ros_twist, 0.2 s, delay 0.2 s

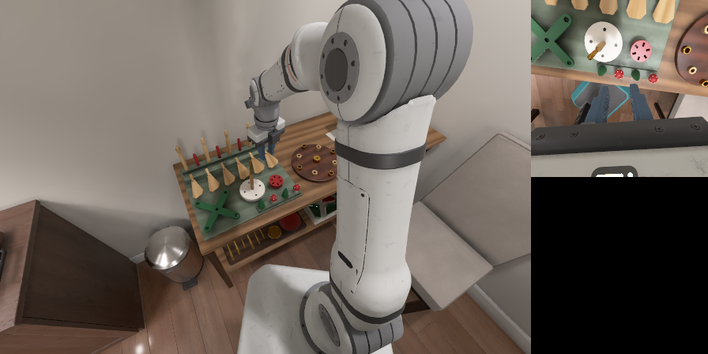R 492 214 262, -1 -1 -100, 73 -68 0, 28. Camera -2 159 776, 61 7 -79, 12 -99 0

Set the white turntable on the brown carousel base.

twist: {linear: {x: 0.004, y: 0.072, z: -0.032}, angular: {x: 0.01, y: -0.03, z: 0.17}}
gripper: {position: 0.028}
